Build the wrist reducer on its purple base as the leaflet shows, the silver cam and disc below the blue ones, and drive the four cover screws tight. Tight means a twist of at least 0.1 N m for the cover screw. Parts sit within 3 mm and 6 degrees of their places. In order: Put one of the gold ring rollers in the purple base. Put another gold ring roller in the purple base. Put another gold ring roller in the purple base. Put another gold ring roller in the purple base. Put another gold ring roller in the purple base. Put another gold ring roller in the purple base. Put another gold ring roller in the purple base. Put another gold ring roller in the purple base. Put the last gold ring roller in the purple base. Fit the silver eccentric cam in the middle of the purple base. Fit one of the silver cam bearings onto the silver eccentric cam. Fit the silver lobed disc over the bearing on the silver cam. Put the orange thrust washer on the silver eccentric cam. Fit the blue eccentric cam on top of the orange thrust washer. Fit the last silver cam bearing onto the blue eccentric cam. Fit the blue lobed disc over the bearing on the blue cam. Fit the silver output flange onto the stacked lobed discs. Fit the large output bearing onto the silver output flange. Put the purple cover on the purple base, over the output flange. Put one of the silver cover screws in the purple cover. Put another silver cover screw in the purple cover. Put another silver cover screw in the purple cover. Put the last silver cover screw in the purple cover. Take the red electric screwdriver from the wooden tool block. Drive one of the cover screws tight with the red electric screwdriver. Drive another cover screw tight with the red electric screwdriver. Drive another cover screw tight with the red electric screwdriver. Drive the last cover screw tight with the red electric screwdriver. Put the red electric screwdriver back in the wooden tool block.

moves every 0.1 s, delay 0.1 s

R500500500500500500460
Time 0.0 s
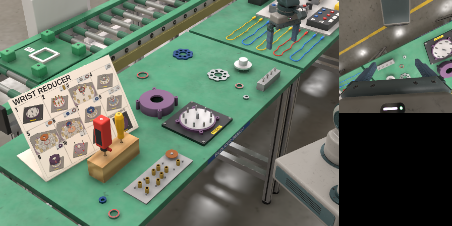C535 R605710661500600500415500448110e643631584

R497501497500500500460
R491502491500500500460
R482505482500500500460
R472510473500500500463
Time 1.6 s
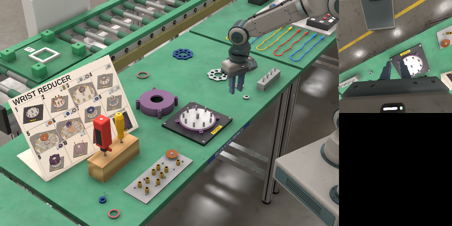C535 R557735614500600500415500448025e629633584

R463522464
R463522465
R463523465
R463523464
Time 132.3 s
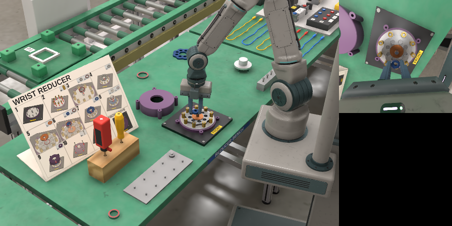C535 R525762625500600499599500485024e580636626

R503506507501495500500
R501502502
hold
hold
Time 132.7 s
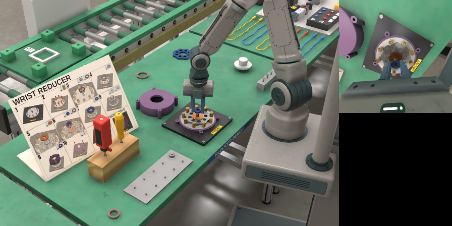C535 R526764628500600500600500491024e580636629

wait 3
R500504501
R499507502499501500500
R499509501
R499508500
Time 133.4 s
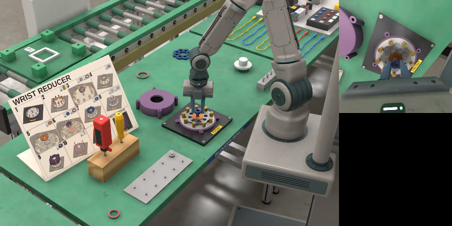C535 R526766628500600500600500491024e579637631

R500505500
hold
hold
hold
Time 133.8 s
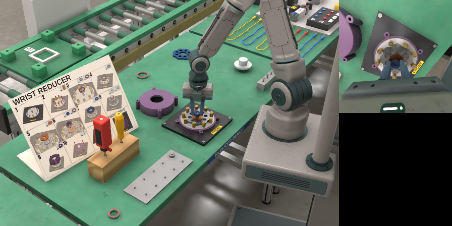C535 R526768628500600500600500490024e577638632

R500502500
R500504500
R500506500
R500505500
R500503500
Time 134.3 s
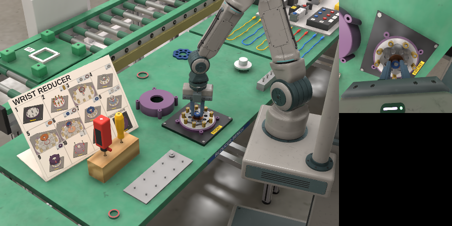C535 R526770628500600500599500490024e576639633

R500501500501500500510
hold
R500500500500500500500
hold
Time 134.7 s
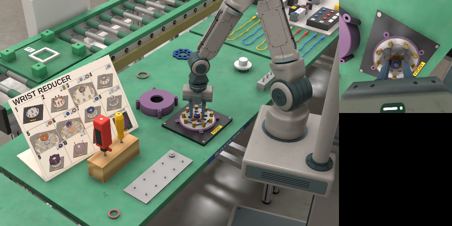C535 R526770628500600500600500490034e575639633

R500498500
R500491500
R499484497500500500518
R490482482
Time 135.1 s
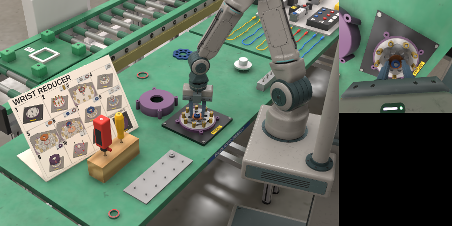C535 R526769628500600500600500490034e576639632

R480485465
R472490454
R471494450
R470497449
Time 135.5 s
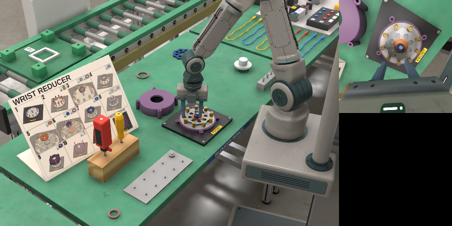C535 R519763616500600500600500490052e575637627

R470499449
R470500449
R471500449500500500500
R470501449
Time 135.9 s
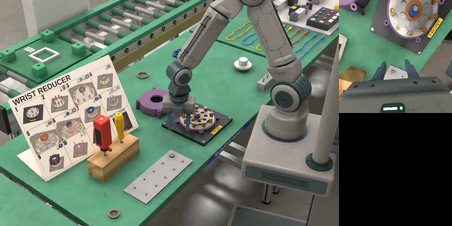C535 R507762595500600500600500490052e563641621

R470502449
R470502449
R470502449
R470503449
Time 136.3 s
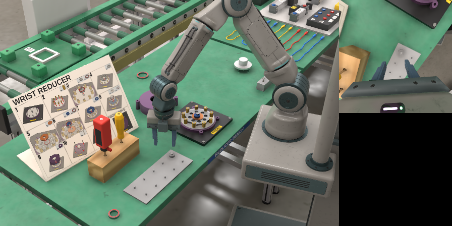C535 R494762573500600500599500490052e549648613

R470504449
R471504449e471527474
R471505449
R470506450
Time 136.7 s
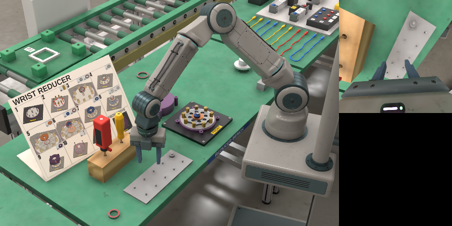C535 R482764552500600500600500490052e537658602

R470506449
R471507449
R471508450
R471510452
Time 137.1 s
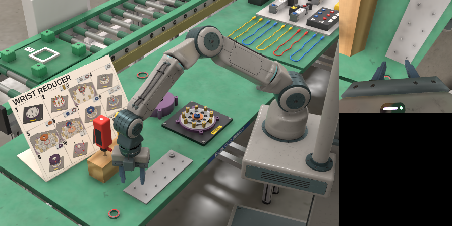C535 R470766530501600500599499490052e527672588

R473511455
R480512466
R488511479500500501500
R494506491
